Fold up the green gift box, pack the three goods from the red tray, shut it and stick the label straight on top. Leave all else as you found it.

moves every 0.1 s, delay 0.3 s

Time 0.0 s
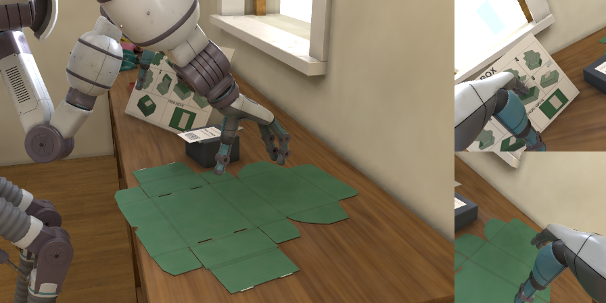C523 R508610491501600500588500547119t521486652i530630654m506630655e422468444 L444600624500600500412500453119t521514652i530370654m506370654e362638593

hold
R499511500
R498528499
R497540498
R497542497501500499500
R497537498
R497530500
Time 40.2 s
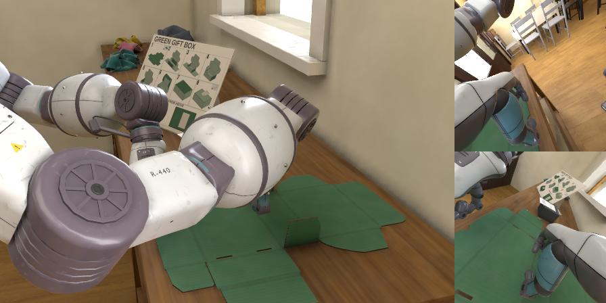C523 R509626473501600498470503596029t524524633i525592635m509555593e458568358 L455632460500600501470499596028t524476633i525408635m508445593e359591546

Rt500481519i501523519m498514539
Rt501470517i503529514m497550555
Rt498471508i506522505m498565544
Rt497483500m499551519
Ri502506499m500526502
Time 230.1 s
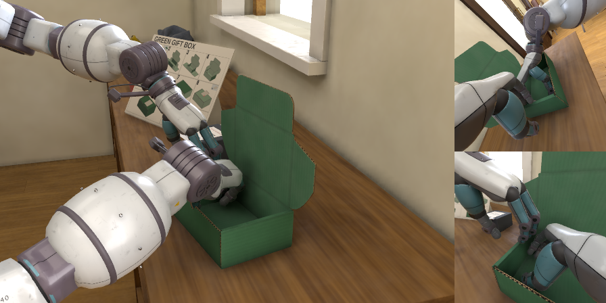C523 R486632487476585547576486563048t521524653i530592655m506592654e401611365 L477615502519598509428507569053t521477653i530409655m506397659e357552579

L499509501m501504499
L498511501m500504500
L498512502m500503500
L499512502m500503500
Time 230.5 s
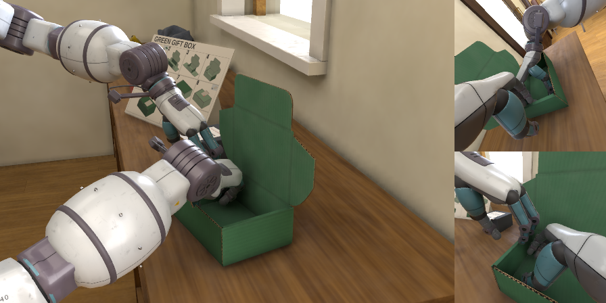C523 R486632487476585547576486563048t521524653i530592655m506592654e401611364 L477616502519598509428508569049t521477653i530408655m505405655e357552579

hold
hold
hold
Lm500499500
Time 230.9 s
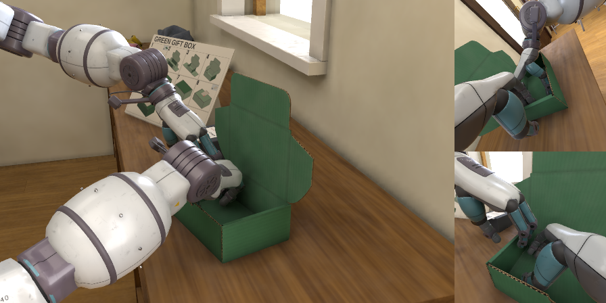C523 R486632487476585547576486563048t521524653i529592654m506592654e401611364 L477620503519598510428507569048t521477653i530408655m506409654e356553579

hold
L498501500
Lm500499500
hold
hold
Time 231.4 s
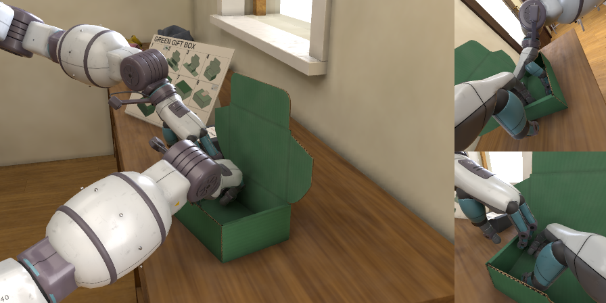C523 R486632487476585547576486563048t521524653i529592654m506592654e401611364 L477620503519598510428507569048t521476653i530408655m506409654e356553579

R500503503500496500500 L501497498
R501506506500492500500 L501493498
R502507505500493500500 L499487501500498500500
R500510503 L495484506500495500500e495491506
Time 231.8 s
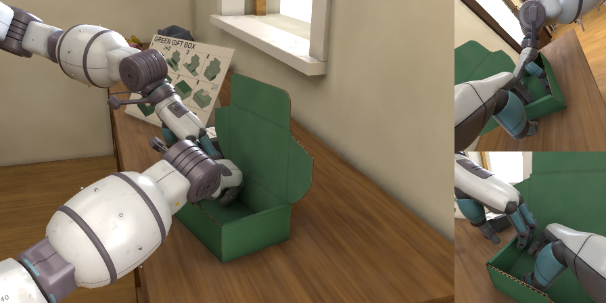C523 R486632487476585547576486563048t521524653i529592654m506592654e401611364 L476620503519598510428507569048t521476653i530408655m506408654e356553579

R499510502 L493490510
Rt497505500i500498500m500499500 L493498512
Rt497509499i500495500m500497500 L496502509
Rt498512498i500493499m500496499
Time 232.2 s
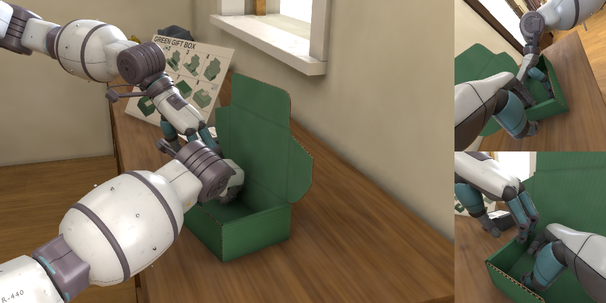C523 R486633488472585545571487569048t525524653i529592654m506592654e406609365 L476615503519598511426507566048t521476653i530408655m506408654e355551580

Rt497510499m500496500
Rt497502500i500499500m500498501
Rt498496501i500502501m499500501
Rt498494501i500503501
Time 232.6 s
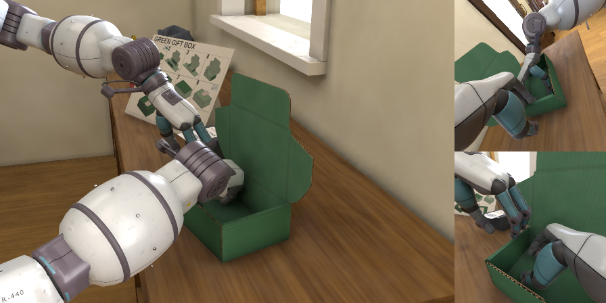C523 R486633489472585545571486569039t525530652i529588654m506591653e406609365 L473614506519598510425507566048t521476653i530408655m506408654e352549582

Rt497493501i500503500 L502501501
Ri500503500m500501501
Rt498492501
hold
hold
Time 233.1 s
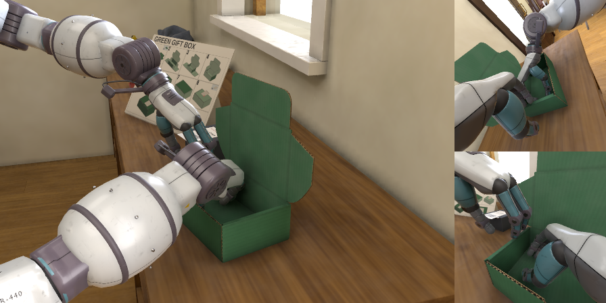C523 R486633489473585546571485569035t524534652i529589654m506590653e405610365 L473614506518598511425507566048t521476653i530408655m506408654e353549582

Rt497491501i500501500m499502501 L500500502
L499500503
L500503503
L500505501
L501507501
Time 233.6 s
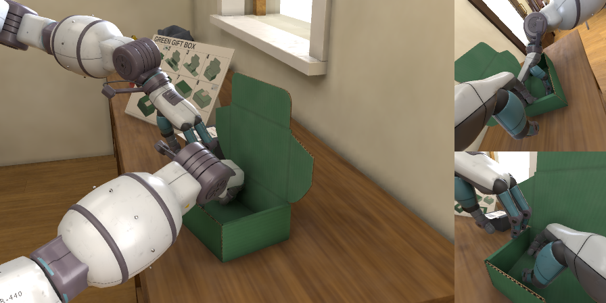C523 R486633489473585546571485569037t524533652i529591654m506590653e405610365 L473614507518598511425507566048t521476653i530408655m506408654e353549582

L500508501
L500510502i500502500
L500513502
L500514503
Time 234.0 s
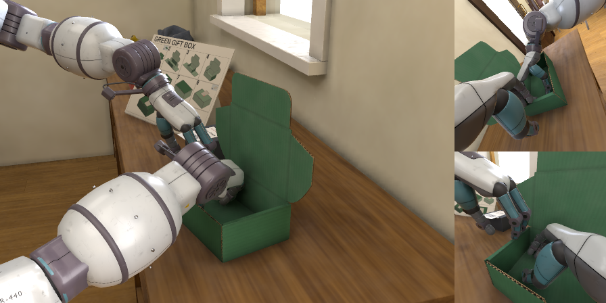C523 R486633489473585546571485569038t524532652i530591654m506590653e405610365 L473615507519598510425508566049t521476653i530407655m506408654e352549582

L500515503
L500515503i501502500
hold
hold
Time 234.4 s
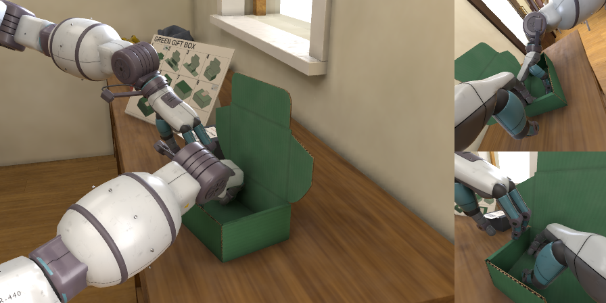C523 R486633489473585546571485569039t524532652i530591654m506591653e405610365 L473616507521597509425510566049t521476653i529407654m506408654e351550582

Li501503501
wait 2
R499506501 L500507503t501504500i502498501m500496500
R499504501 L499501503t501507500i502494501m500493500
R499501501 L498492503t500506500i502494501
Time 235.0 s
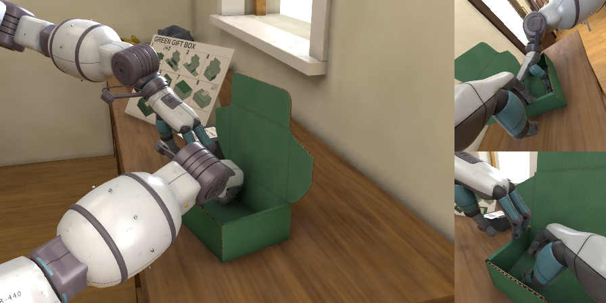C523 R486633489473585546571485569039t524532652i530591654m506591653e405610365 L473616507521597508425511566049t521476653i529407654m506408654e351550582

R500497499 L496481503i501495500
R504482489 L492465505i500498500
R508465478t499496501i500501501 L485456509501499501500i499500499
R510457471 L475462518499494501500
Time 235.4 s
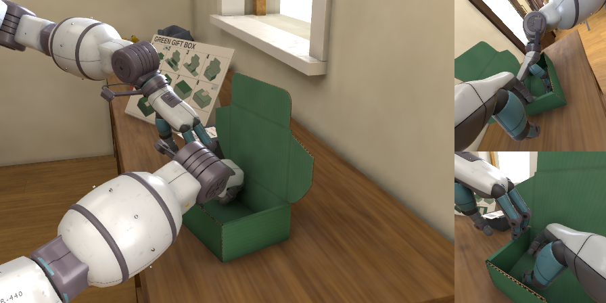C523 R486633489473585545571486569040t523530652i530591654m506591653e405610365 L473615507519598509425508566060t521482653i531402655m506402654e351549582

R508459470 L465476527498489501500
R506461468 L461483533497487501500
R504462466 L461483534497487500500
R504464464 L462483533497487501500
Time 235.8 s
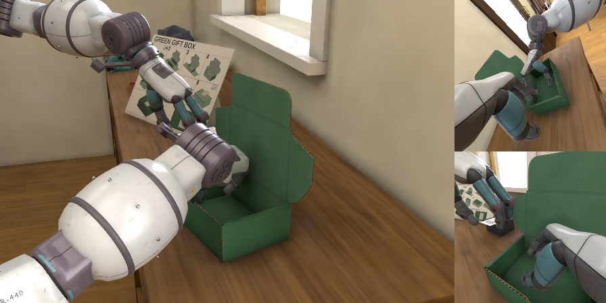C523 R489623483473585545571486569047t521524653i529592655m506592654e409608359 L469600511519598511424508565062t521483653i531401655m506401654e344540587

R503465462 L462483532497487501500
R500471458498501499500e501491472 L462483532497487501500
R497478454496502497500 L462483533497487500500
R494484452495502496500 L462483533497488500500
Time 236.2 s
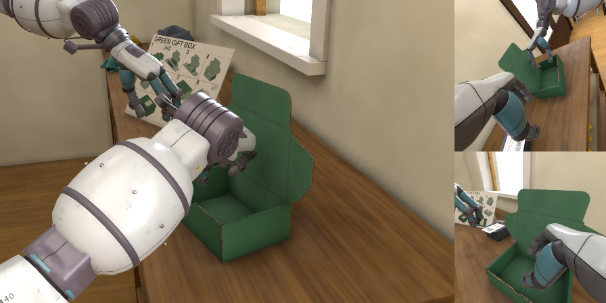C523 R491606469473585545571486569048t522524653i529592655m505592654e413604348 L452592524517598510413510549062t521483653i530401654m506401654e323525592

R494485451495502495500 L462484534498489501500
R494485451495503495500 L463489535498490501500e459446488
R495485450495503495500 L463494537498492501500e462451484
R495485451495502495500 L464495539499493501500
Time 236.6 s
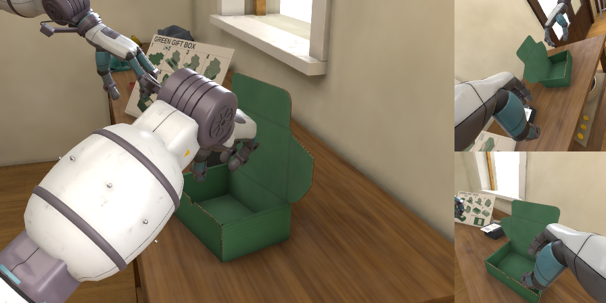C523 R491593448478588542572485568048t522524653i529592655m505592654e412600334 L434583540515598509405512529062t521483653i530401654m506401654e303502592

R495485451495502494500e483485462 L463495539499493501500
R495485451495503494500e480484463 L463495538498493501500
R494486450495503495500e479482463 L463496538498493501500
R494485450495502495500e479481464 L464496539499493501500
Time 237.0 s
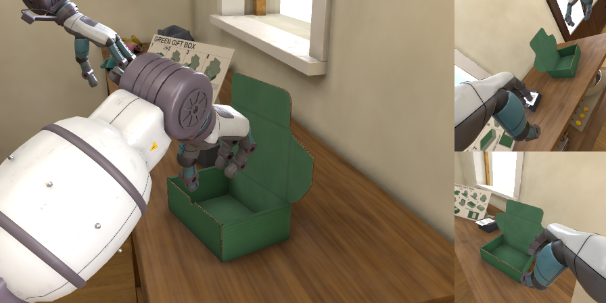C523 R489587429486592538574484566048t522524653i529592655m505592654e406594317 L420579553514599508402512517062t521483653i530401654m506401654e286480586

R495485451495502495500 L464496539499493501500
R495485451495503495500 L463495539498493500500
R495485450495503494500 L463495539498493500500
R494486451495503494500e471485476 L463496539499492501500
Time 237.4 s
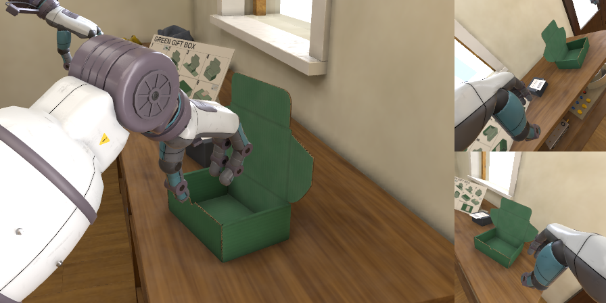C523 R487580408496595532575481564048t522524653i529592655m505592654e397587302 L404576569513599507401512507062t521483653i530401654m506401654e276461576

R495486451494503495500e471488481 L464496538499493501500e522459485
R495485451494503495500e472489484 L464495538499493501500
R495485451495503495500e471491487 L463495539498493501500
R494486451495503495500e471494491 L462496539498493501500
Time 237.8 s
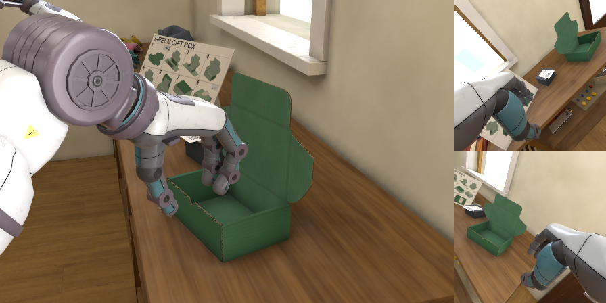C523 R485573384507597525576478562048t522524653i529592655m505592654e385580289 L386573588512599506401513494062t521483653i530401654m506401654e280440567

R495486454495503495500e475496494 L463496539499493501500
R497491470496502497500 L463495539499492501500
L462496539499492501500
R501500499499500500500 L463495540499493501500
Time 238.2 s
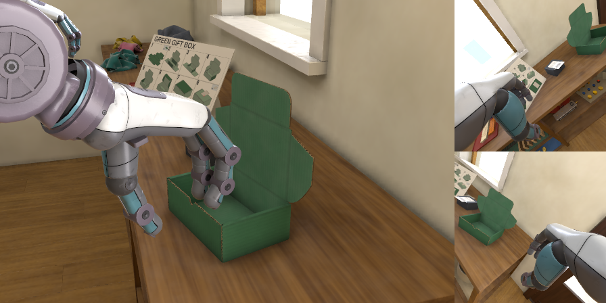C523 R483566363516597518577476560048t522524653i529592655m505592654e372576284 L370571604512599505402512484062t521483653i530401654m506401654e290427563

L464496539499493501500
L464496539499493501500
L466495536499493500500
L478497522
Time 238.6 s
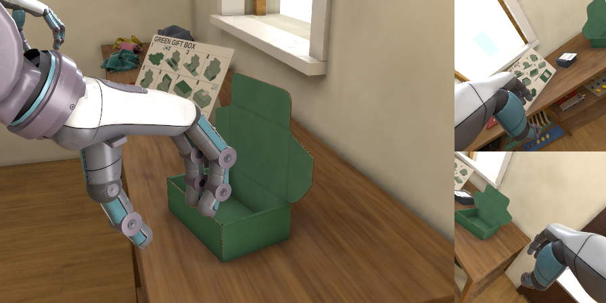C523 R482564355519597515577476559048t522524653i529592655m505592654e369576283 L354568621511599504404512474062t521483653i530401654m506401654e295423562

L492499508
hold
hold
hold
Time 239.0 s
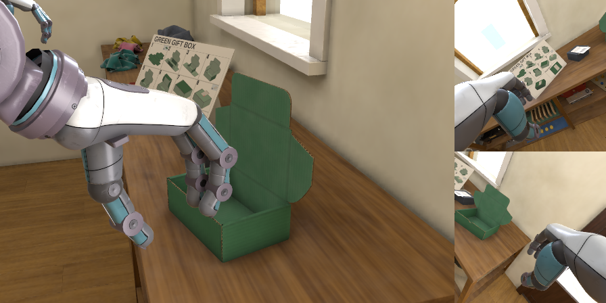C523 R482564356519597515577476559048t522524653i529592655m505592654e369576283 L341566635511599503407511466062t521483653i530401654m506401654e297425564

hold
hold
hold
R500500500
